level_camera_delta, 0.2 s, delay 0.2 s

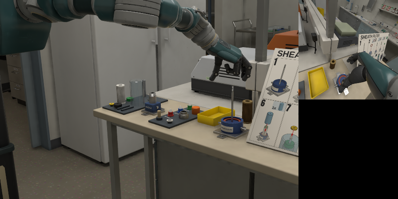R 238 281 1214, 7 95 31, 99 -4 -11, 82, tips 15 -4 124, 24 93 126, 6 94 125, -10 40 66, -21 40 59. Base. Camera 462, -1 27 96, 100 4 0

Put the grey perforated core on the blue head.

R450510579494501501476t500510500i500487499m500481500r500500500l500500500 B500500500
